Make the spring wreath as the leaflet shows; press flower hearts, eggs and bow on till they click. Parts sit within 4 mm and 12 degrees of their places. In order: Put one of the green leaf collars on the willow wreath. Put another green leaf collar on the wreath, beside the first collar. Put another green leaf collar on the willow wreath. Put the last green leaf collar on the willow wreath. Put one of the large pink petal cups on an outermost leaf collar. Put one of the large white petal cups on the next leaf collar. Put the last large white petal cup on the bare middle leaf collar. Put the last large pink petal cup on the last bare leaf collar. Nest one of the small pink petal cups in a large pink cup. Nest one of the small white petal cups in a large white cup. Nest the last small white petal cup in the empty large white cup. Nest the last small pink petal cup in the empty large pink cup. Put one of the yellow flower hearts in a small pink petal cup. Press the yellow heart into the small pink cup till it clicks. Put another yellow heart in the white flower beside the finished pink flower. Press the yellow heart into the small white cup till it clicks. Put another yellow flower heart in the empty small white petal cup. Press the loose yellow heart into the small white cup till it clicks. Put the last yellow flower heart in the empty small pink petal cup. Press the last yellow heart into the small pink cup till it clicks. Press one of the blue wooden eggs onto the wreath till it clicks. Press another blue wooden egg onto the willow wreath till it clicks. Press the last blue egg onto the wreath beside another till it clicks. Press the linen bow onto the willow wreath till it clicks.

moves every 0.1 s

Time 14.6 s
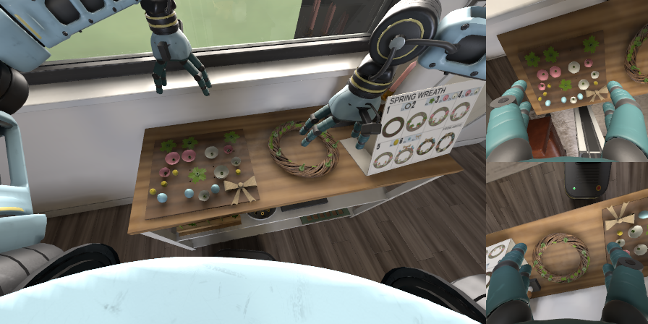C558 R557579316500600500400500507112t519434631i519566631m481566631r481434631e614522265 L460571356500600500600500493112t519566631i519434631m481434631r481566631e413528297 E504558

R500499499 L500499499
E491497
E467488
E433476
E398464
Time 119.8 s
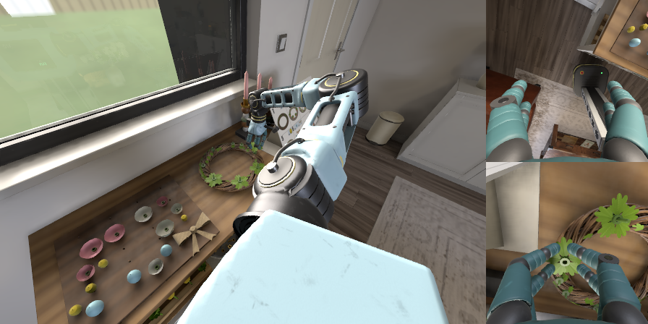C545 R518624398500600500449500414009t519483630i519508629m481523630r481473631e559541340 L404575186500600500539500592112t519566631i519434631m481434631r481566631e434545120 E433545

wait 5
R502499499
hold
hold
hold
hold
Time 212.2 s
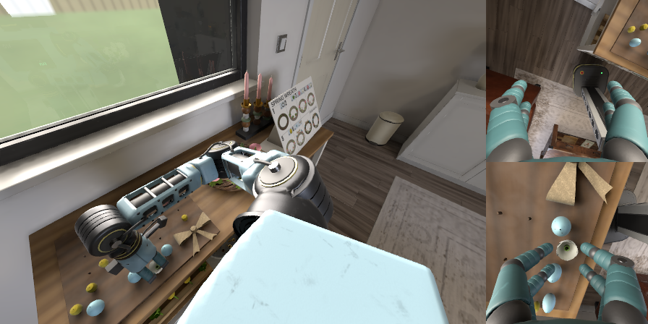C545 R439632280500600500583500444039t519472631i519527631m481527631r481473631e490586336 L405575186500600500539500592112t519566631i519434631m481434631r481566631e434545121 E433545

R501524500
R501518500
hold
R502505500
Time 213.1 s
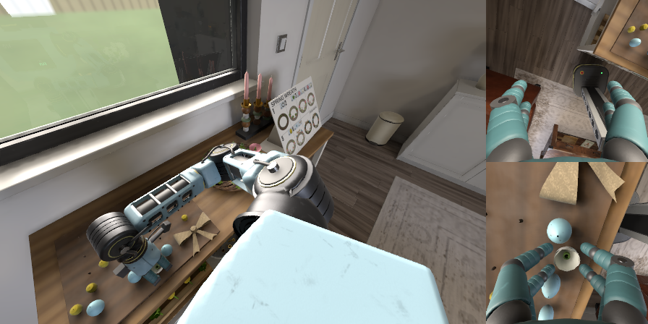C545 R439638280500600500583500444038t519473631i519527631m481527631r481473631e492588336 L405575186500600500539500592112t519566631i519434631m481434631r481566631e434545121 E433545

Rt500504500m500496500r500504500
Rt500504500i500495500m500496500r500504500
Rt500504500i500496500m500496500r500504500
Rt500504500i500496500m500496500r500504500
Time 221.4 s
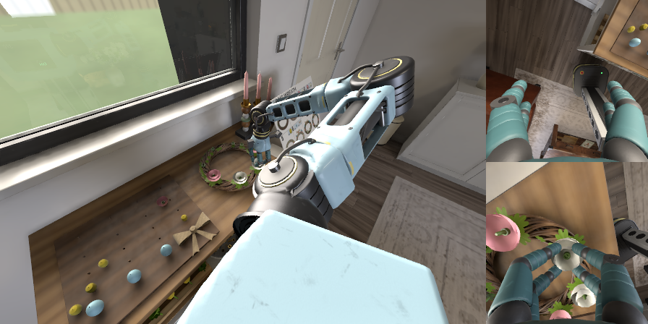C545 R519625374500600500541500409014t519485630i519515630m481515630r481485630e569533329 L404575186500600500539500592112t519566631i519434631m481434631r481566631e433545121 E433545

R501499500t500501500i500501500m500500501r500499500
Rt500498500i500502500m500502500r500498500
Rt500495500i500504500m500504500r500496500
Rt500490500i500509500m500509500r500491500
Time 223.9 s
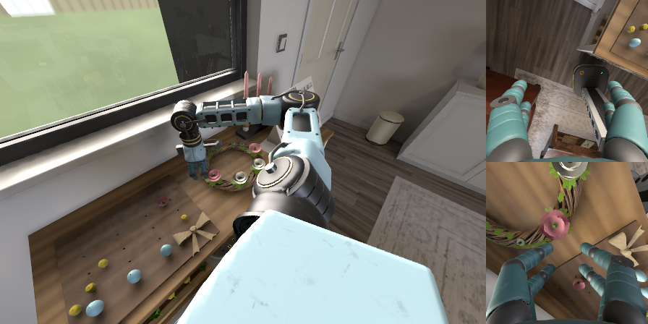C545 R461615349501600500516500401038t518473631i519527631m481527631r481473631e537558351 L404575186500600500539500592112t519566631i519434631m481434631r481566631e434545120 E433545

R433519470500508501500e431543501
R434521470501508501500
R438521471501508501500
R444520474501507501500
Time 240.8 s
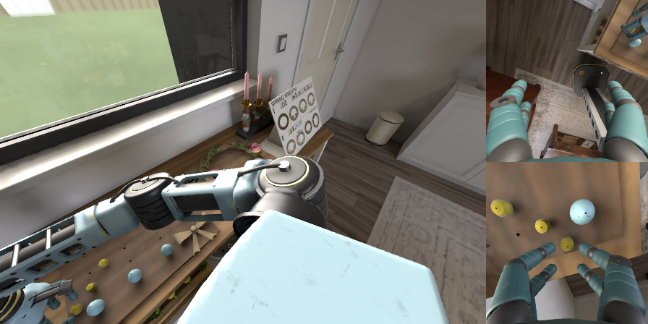C545 R393636254500600500544500410032t519476631i519524631m481524631r481476631e458577296 L405575186500600500539500592112t519566631i519434631m481434631r481566631e434545121 E433545

R502511500
hold
hold
hold
hold
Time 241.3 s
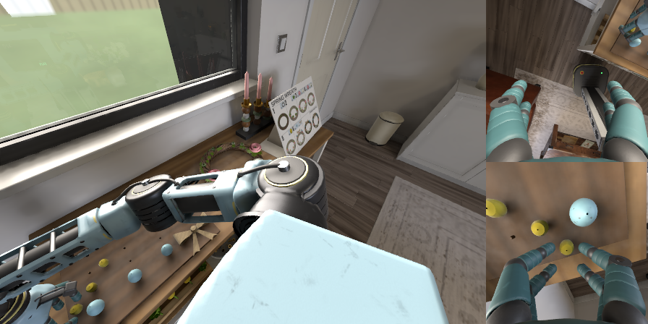C545 R393638254500600500544500410032t519476631i519524631m481524631r481476631e458578296 L405575187500600500539500592112t519566631i519434631m481434631r481566631e434545121 E433545

Rt500505500i500495500m500495500r500505500
hold
Rt500505500i500495500r500505500
Rt500505500i500495500m500495500r500505500
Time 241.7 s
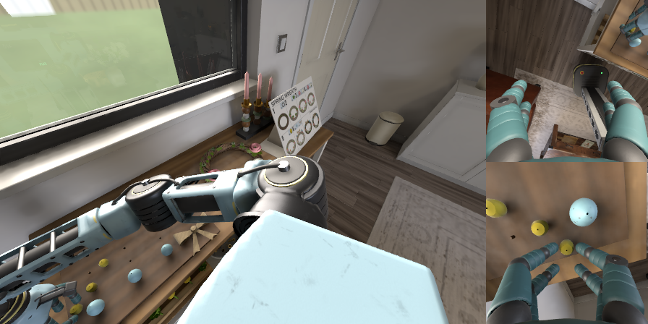C545 R393638254500600500544500410023t519481631i519520631m481519631r481481631e458578296 L405575187500600500539500592112t519566631i519434631m481434631r481566631e434545121 E433545

Rt500505500i500495500m500495500r500505500
Rt500505500i500495500r500505500
Rt500501500i500499500m500495500r500505500
Rm500495500r500505500
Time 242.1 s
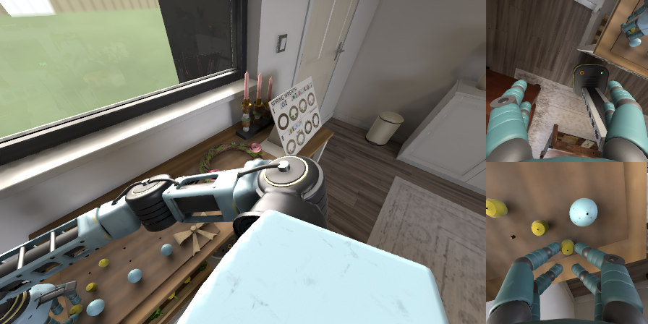C545 R393638254500600500544500410018t519483632i519518632m481514631r481486631e458578296 L405575187500600500539500592112t519566631i519434631m481434631r481566631e434545121 E433545

Rt500500499i500500499r500505500
Rm500495500r500505500
Rm500495500r500505500
Rr500505500
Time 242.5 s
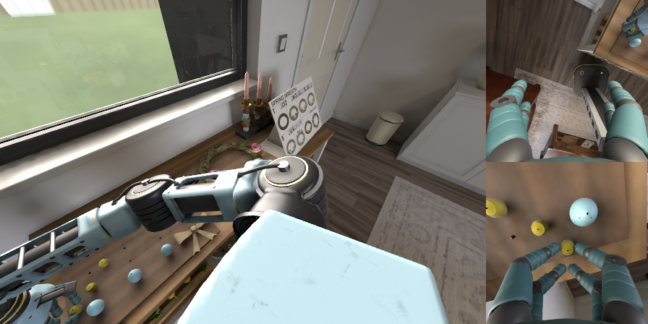C545 R393638254500600500544500410019t519483631i519519631m481509631r481492631e458578296 L405575187500600500539500592112t519566631i519434631m481434631r481566631e434545121 E433545

Rm500495500r500505500
Rt500502500i500497499m500498499r500502499
Rt500505499i500492498m500493497r500507497
Rm500494497
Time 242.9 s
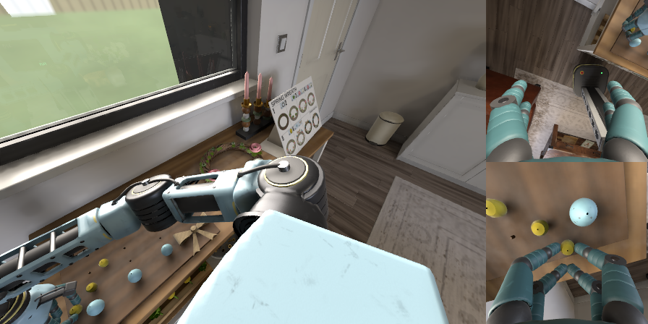C545 R393638254500600500544500410017t519484631i519517631m481507631r481494631e458578296 L405575187500600500539500592112t519566631i519434631m481434631r481566631e434545121 E433545

R501496501r500506498
R501490501
R501479501r500506497
R502468501
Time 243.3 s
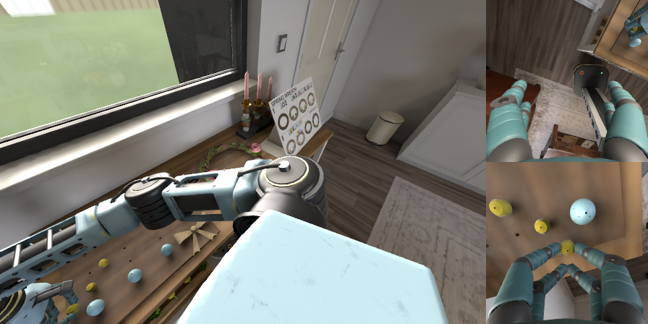C545 R393634255500600500544500410017t519484631i519517631m481507631r481494631e458577296 L405575187500600500539500592112t519566631i519434631m481434631r481566631e434545121 E433545

R502463500t500505498m500494497
R502465500i500492498m500493497r500507497
R502474500t500506498i500491497m500492496r500508496
Rt500506498i500489497m500491496r500509496
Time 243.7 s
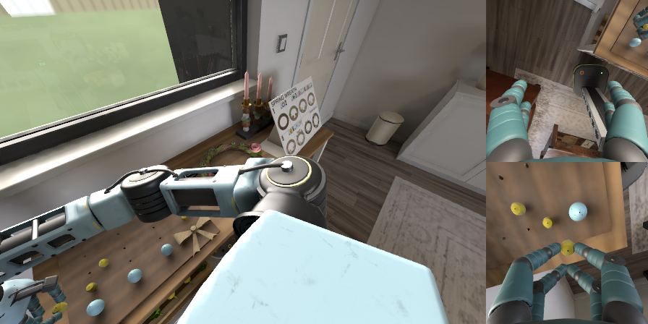C545 R393624255500600500544500410016t519485631i519517631m481506630r481494631e457573298 L405575186500600500539500592112t519566631i519434631m481434631r481566631e434545121 E433545

Ri500489496r500510495
Rt500507498m500490496
Ri500489496
Rm500490495
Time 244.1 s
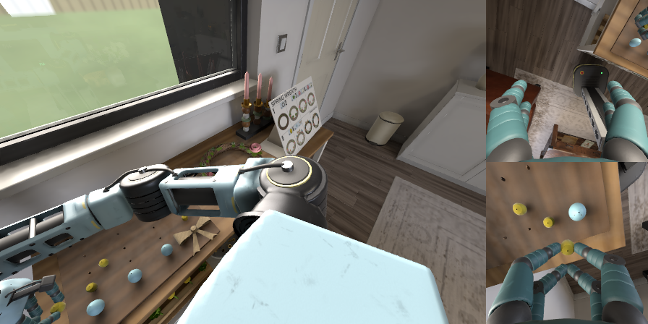C545 R393623255500600500544500410016t519485631i519517631m481506631r481495631e457572298 L405575186500600500539500592112t519566631i519434631m481434631r481566631e434545121 E433545

R502499502t500507497i500488496r500511495
R507497510500502500500m500489495
R514494521500504500500t500508497
R525491537500507500500r500511494
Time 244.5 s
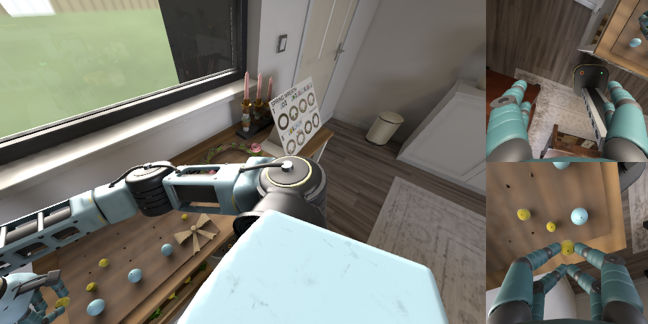C545 R396622258500600500542500409015t519485630i519517631m481506630r481495631e458572301 L405575187500600500539500592112t519566631i519434631m481434631r481566631e435545121 E433545

R533488550500509500500i500487495m500488494r500512494
R539486559500510500500
R542486563500511499500
R544489564500511499500e541507555
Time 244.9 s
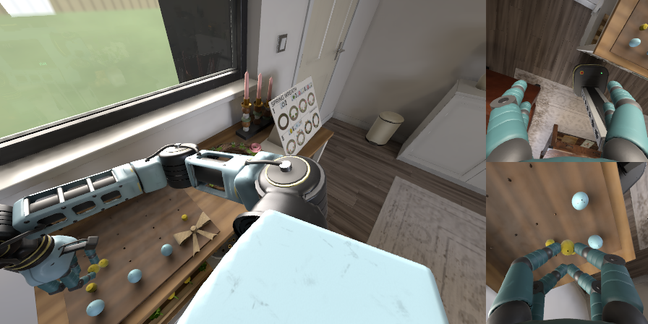C545 R407618275499600500532500405015t519485630i519517631m481506630r481495631e466574319 L405575186500600500539500592112t519566631i519434631m481434631r481566631e434545121 E433545

R544492564500511498500
R544495565500511499500
R544498565500511499500
R544499565500512499500
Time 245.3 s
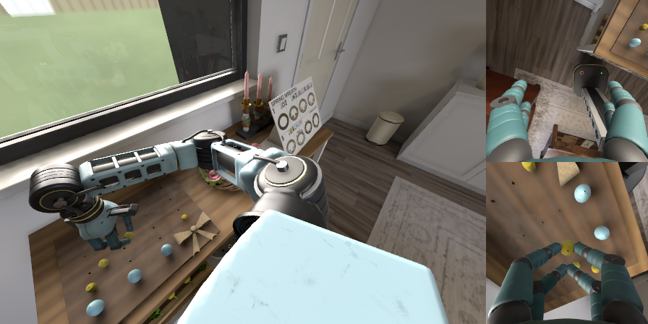C545 R420617295499600500520500402015t519485630i519517631m481506630r481495631e482576335 L405575186500600500539500592112t519566631i519434631m481434631r481566631e434545121 E433545

R544500565500512498500
R544500565500512498500
R543500565501511499500
R544500565501511499500
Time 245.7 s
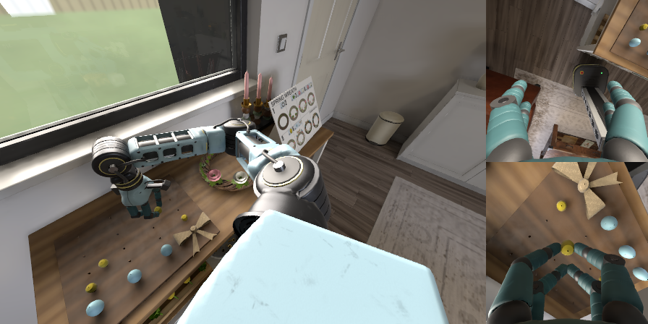C545 R433617316499600500507500400015t519485630i519517631m481506630r481495631e500574346 L405575186500600500539500592112t519566631i519434631m481434631r481566631e434545120 E433545

R544499565501511499500
R544499565500511499500
R543499565500511499500
R543499564500511499500
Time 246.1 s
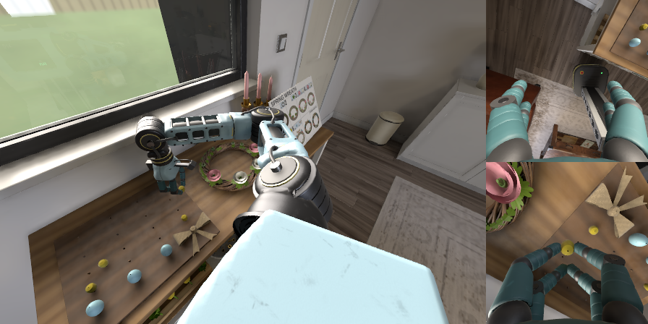C545 R447617336500600499495499400015t519485630i519517631m481506630r481495631e520567351 L405575186500600500539500592112t519566631i519434631m481434631r481566631e434545120 E433545

R543499563501511499500
R540499558501511500500
R535499552501509500500
R527499540
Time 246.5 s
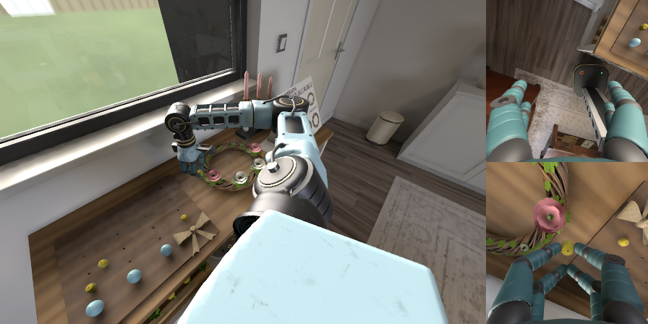C545 R458617354500600500484500401015t519485630i519517631m481506630r481495631e534560351 L404575186500600500539500592112t519566631i519434631m481434631r481566631e434545120 E433545

R520499529500503500500
R512499517
hold
hold
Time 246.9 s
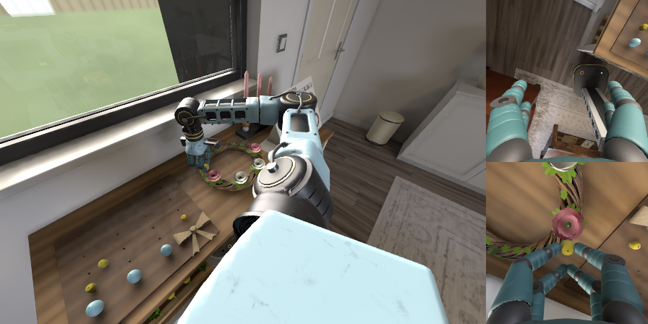C545 R462617360500600499483499402015t519485630i519517631m481506630r481495631e538557350 L404575186500600500539500592112t519566631i519434631m481434631r481566631e434545120 E433545

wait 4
R500500498
hold
hold
hold
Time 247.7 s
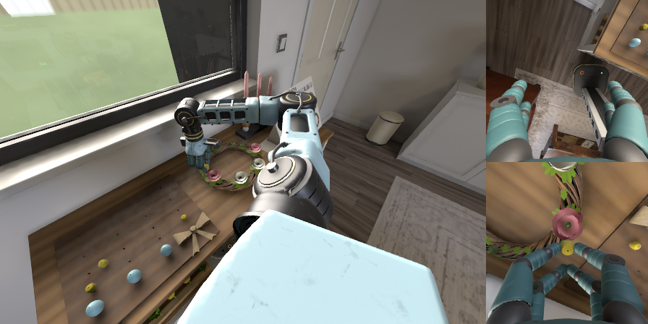C545 R462617360500600500483500402015t519485630i519517631m481506630r481495631e538557350 L404575186500600500539500592112t519566631i519434631m481434631r481566631e434545120 E433545

hold
R509501497
R516504496
R520507496
R518510496
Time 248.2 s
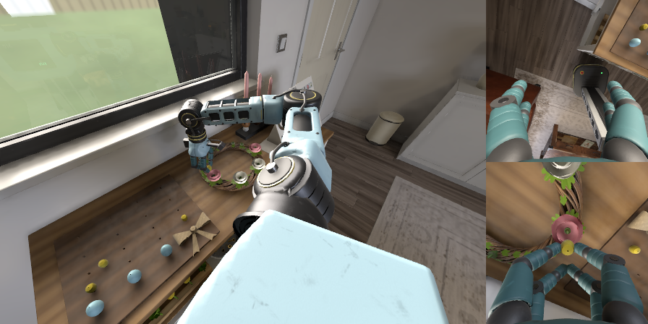C545 R466618359500600500483500402015t519485630i519517631m481506630r481495631e541554349 L404575186500600500539500592112t519566631i519434631m481434631r481566631e434545120 E433545

R511511498
R506511498
R502510499
R501509499
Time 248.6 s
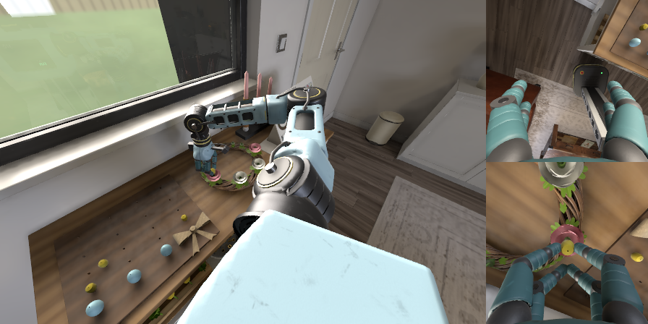C545 R468622359500600500483500402015t519485630i519517631m481506630r481495631e543553349 L404575186500600500539500592112t519566631i519434631m481434631r481566631e434545121 E433545

R501506500
hold
hold
hold
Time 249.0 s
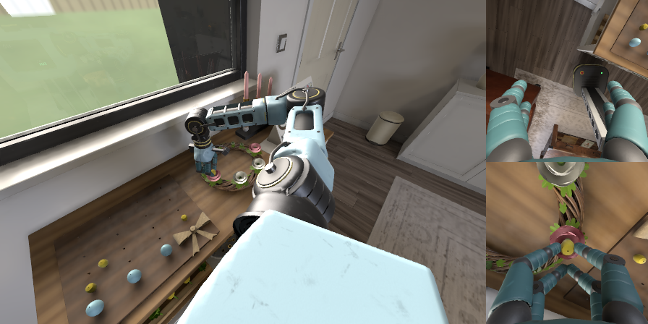C545 R468623359500600500483500402015t519485630i519517631m481506630r481495631e543554349 L404575186500600500539500592112t519566631i519434631m481434631r481566631e434545121 E433545

hold
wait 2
R501500500
hold
hold
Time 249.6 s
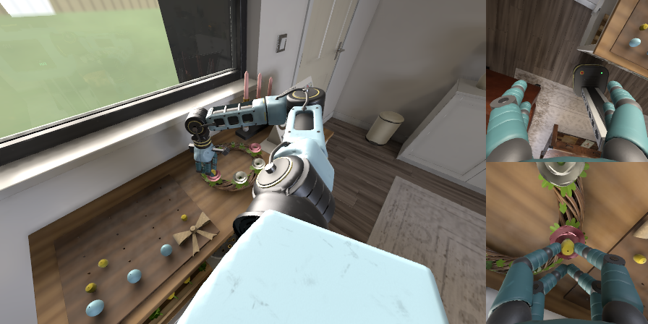C545 R468623359500600500483500402015t519485630i519517631m481506630r481495631e543554349 L404575186500600500539500592112t519566631i519434631m481434631r481566631e434545121 E433545

Rt500504499i500493498m500494498r500506498
Rt500499500i500499500m500500499r500500499
Rt500498500i500502500m500502500r500498500
Rt500496500i500504500m500504500r500496500
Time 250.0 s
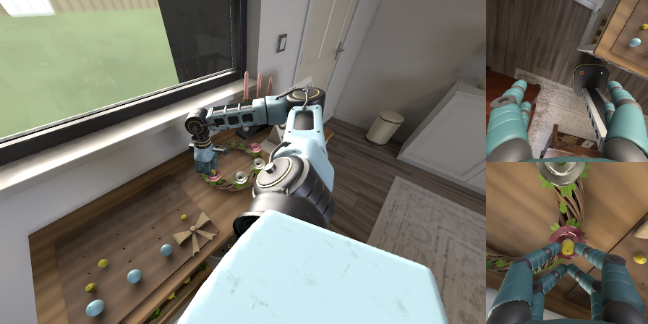C545 R468623359500600500483500402018t519484631i519518631m481507631r481493631e543554349 L404575186500600500539500592112t519566631i519434631m481434631r481566631e434545121 E433545

Rt500496500i500504500m500504500r500496500
hold
Rt500501500i500499500m500509500r500491500
Rt500501500r500491500
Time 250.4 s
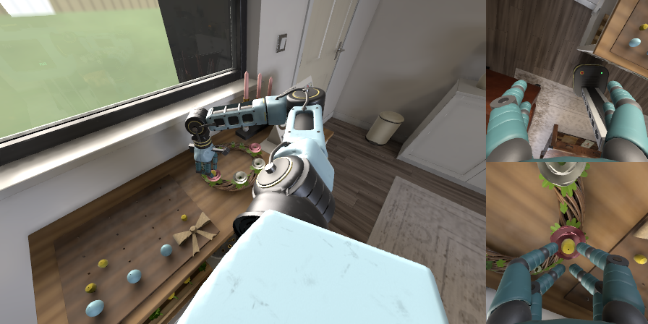C545 R468624359500600500483500402025t519480631i519521631m481512631r481489631e543554349 L404575186500600500539500592112t519566631i519434631m481434631r481566631e434545120 E433545

R501498499
R501496500
R500493499
R500489499
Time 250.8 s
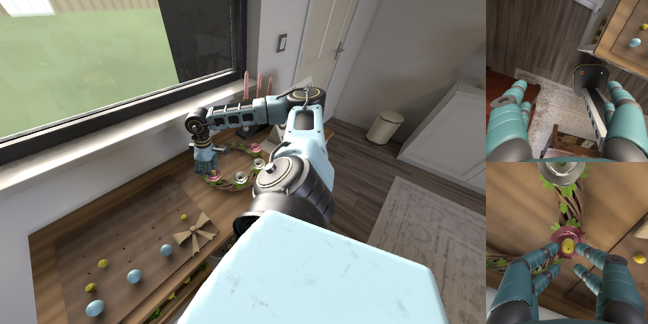C545 R468623359500600500483500402022t519481631i519520631m481518631r481481631e543553349 L404575186500600500539500592112t519566631i519434631m481434631r481566631e434545120 E433545

R500489498
R500492499m500501500
R500495499
hold
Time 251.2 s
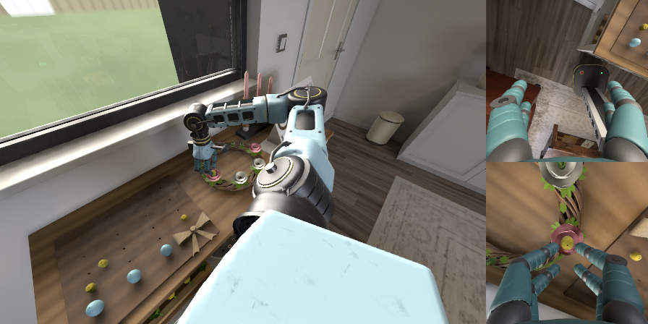C545 R468620359500600500483500402022t519481631i519519631m481519631r481481631e543553349 L404575186500600500539500592112t519566631i519434631m481434631r481566631e434545121 E433545

hold
hold
Rt500504500i500495500m500496500r500504500
hold
Rt500504500i500495500m500496500r500504500
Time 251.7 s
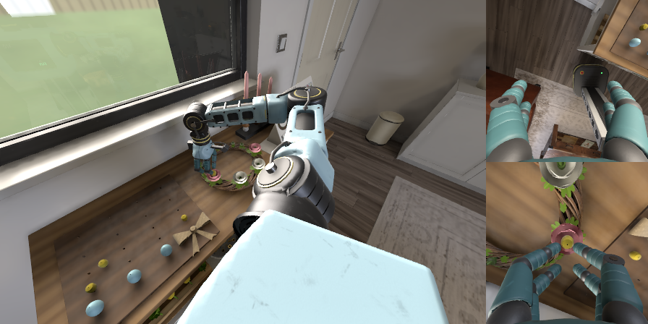C545 R468620359500600500483500402015t519485631i519516631m481516631r481484631e543553349 L404575186500600500539500592112t519566631i519434631m481434631r481566631e434545121 E433545

Rt500504500i500495500m500496500r500504500
Rt500504500i500495500m500496500r500504500
Rt500504500i500495500m500496500r500504500
Rt500504500i500495500m500496500r500504500
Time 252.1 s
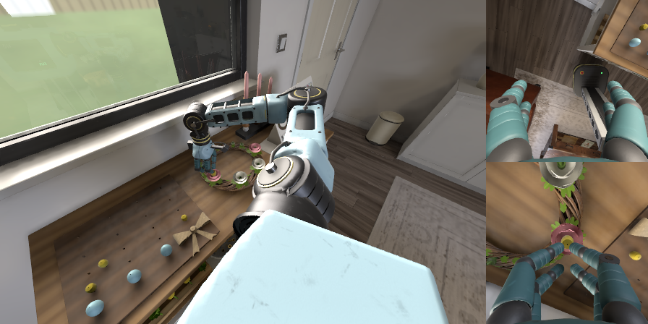C545 R468620359500600500483500402005t519489631i519511631m481512631r481488631e543553349 L404575186500600500539500592112t519566631i519434631m481434631r481566631e434545121 E433545

Rt500504500i500495500m500496500r500504500
Rt500504500i500495500m500496500r500504500
Rt500504500i500496500m500496500r500504500
Rt500504500i500497500m500496500r500504500
R501501500m500496500r500504500
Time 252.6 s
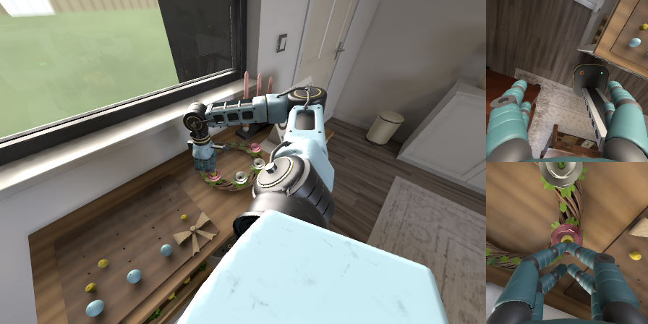C545 R468620359500600500483500402000t519493631i519507632m481508631r481493631e543553349 L404575186500600500539500592112t519566631i519434631m481434631r481566631e434545121 E433545

R501503500t500503498i500493497m500496498r500505498
R501504499t500504498i500492497m500495498r500506498
R501504499m500495498
Ri500492497r500505498
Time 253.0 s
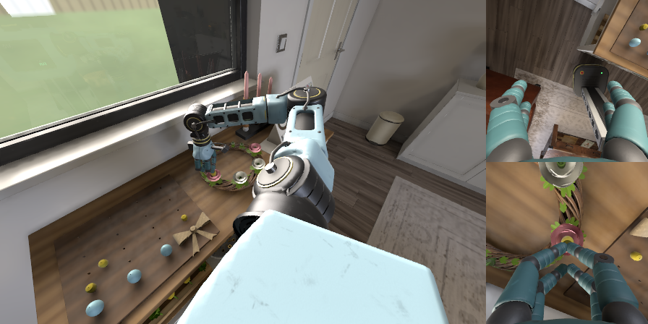C545 R468621359500600500483500402000t519494631i519506632m481507631r481494631e543553349 L404575186500600500539500592112t519566631i519434631m481434631r481566631e434545121 E433545

hold
Ri500493497m500495498
hold
Rt500505498i500491496m500492496r500508496
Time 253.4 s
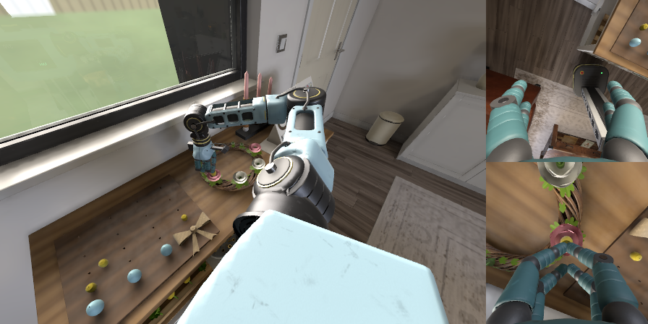C545 R468621359500600500483500402000t519494631i519505631m481507631r481494631e543553349 L404575186500600500539500592112t519566631i519434631m481434631r481566631e434545121 E433545

Ri500490496
R501503501
R501505501
R501507500
R501509500
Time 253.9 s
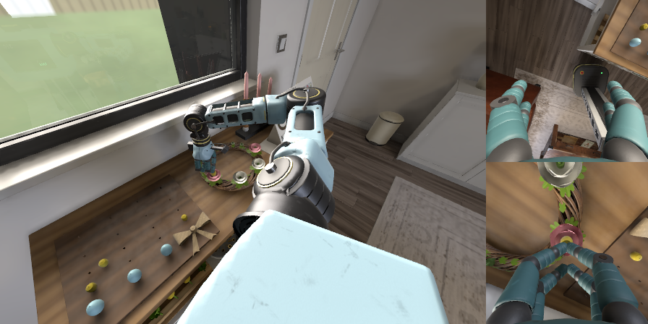C545 R468621359500600500482500402000t519495631i519505631m481506631r481495631e543554350 L404575187500600500539500592112t519566631i519434631m481434631r481566631e434545121 E433545

R501510501
R501510501
R501508501
R501506502
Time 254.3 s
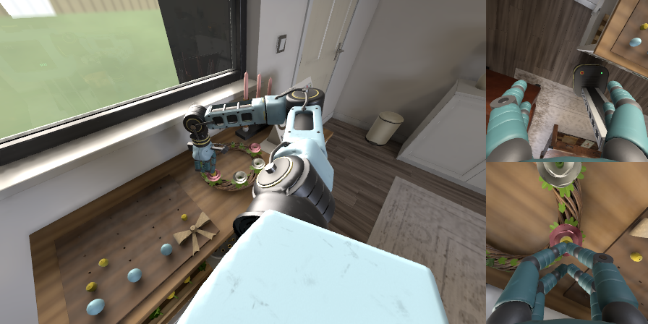C545 R468621359500600500483500402000t519494631i519505631m481506631r481495631e542554350 L404575187500600500539500592112t519566631i519434631m481434631r481566631e433545122 E433545

R501504502
R501502502
R501500501
hold
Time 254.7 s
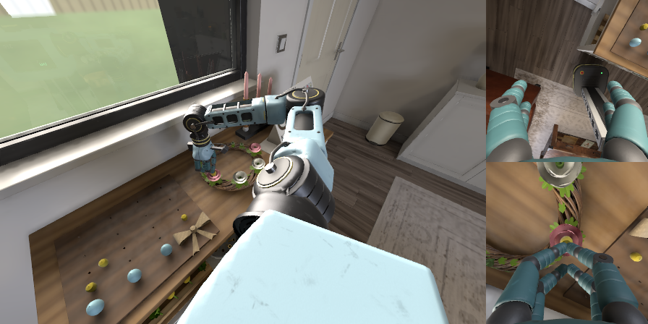C545 R468621359501600499483499402000t519494631i519505631m481506631r481495631e542554350 L404575187500600500539500592112t519566631i519434631m481434631r481566631e434545121 E433545

hold
hold
hold
R501499501t499504498i500492496m500494497r500505497
R501495500t499495499i500503498m500504499r500496499
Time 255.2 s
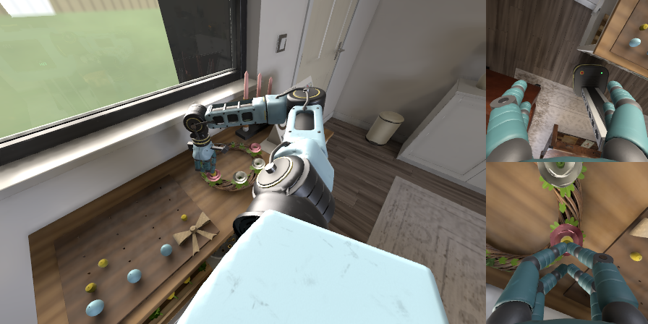C545 R468621359500600499483500402000t519494631i519506632m481506631r481494631e543553349 L404575186500600500539500592112t519566631i519434631m481434631r481566631e434545121 E433545

R501485500t500485500i500514499m500514500r500485500
R498475496t500483501i500518500m500517501r500482501
R488468483500501500500t500487501
R476468467t500494500i500509500r500492500
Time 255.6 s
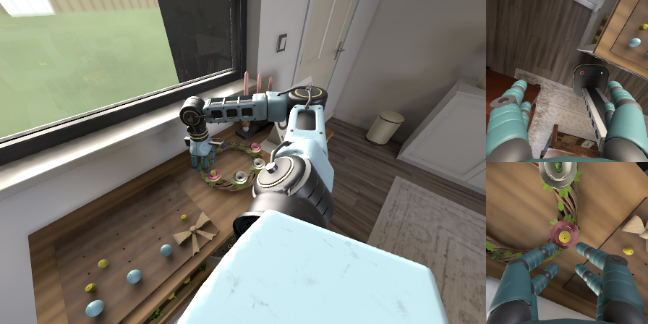C545 R466614356500600500482500402028t519477631i519522631m481522631r481478631e543553349 L404575186500600500539500592112t519566631i519434631m481434631r481566631e434545120 E433545

R464477454
R457487446500501500500e453527509
R454496442500501500500e445530506
R453500441
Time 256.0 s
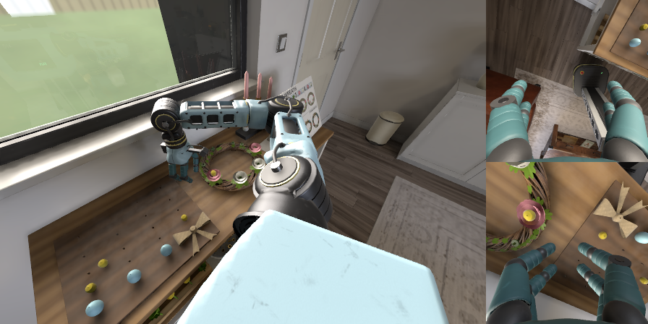C545 R453609340500600500481500402031t519476631i519524631m481524631r481476631e530560352 L404575186500600500539500592112t519566631i519434631m481434631r481566631e434545121 E433545

R453502440500501500500
R454503440500502500500
R453503440
R454503440
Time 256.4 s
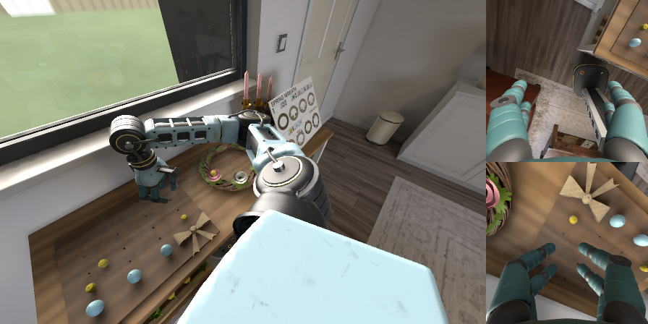C545 R438610322501600500479500402032t519476631i519524631m481524631r481476631e510570350 L404575186500600500539500592112t519566631i519434631m481434631r481566631e434545121 E433545

R454505440500501501500
R454508440e439505474
R454511441500501501500e442502470
R455514442500501502500e445500466
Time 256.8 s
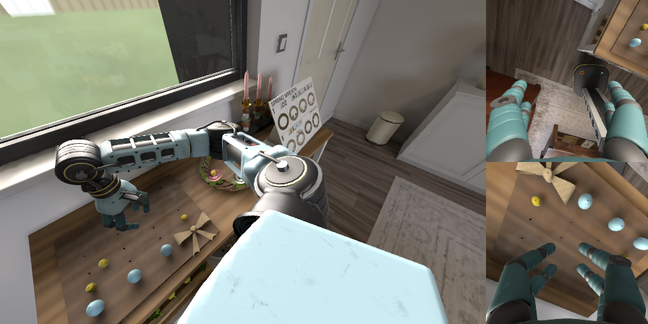C545 R423613303501600500478501402032t519476631i519524631m481524631r481476631e489573342 L405575186500600500539500592112t519566631i519434631m481434631r481566631e434545121 E433545

R456517443
R456520443499502502500
R456522444
R457523445
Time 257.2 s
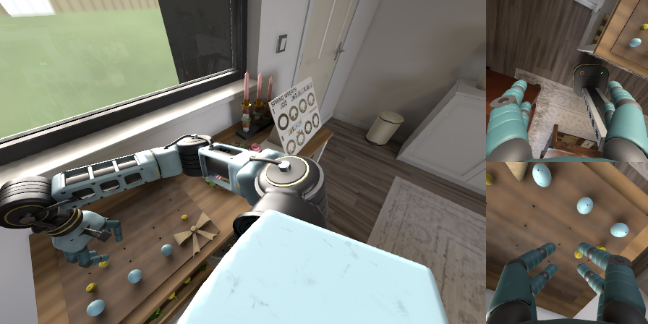C545 R409620285501600500476500403032t519476631i519524631m481524631r481476631e473575329 L405575186500600500539500592112t519566631i519434631m481434631r481566631e434545121 E433545

R460522449500501501500
R465519455
R473515466
R481511476
